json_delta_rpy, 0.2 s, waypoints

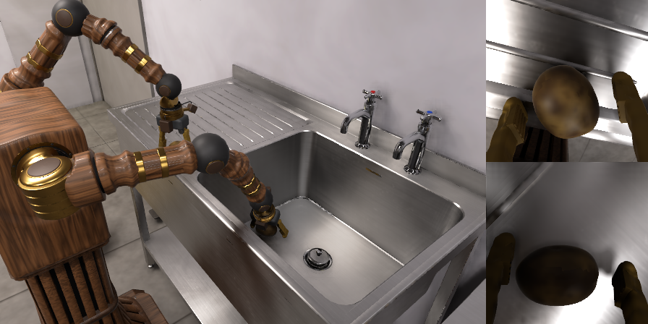R 610 -247 26, 37 21 -91, 49 -87 -1, 100. L 407 -28 301, 0 0 -100, 50 -86 0, 88. Camera -10 -939 889, 50 68 -54, 80 -60 0

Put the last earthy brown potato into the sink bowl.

{"right": {"position": {"x": -0.1, "y": -0.1, "z": 0.1}}, "left": {"position": {"x": -0.6, "y": 0.3, "z": -1.4}, "rotation": {"roll": 0.0, "pitch": -0.1, "yaw": 0.0}}}
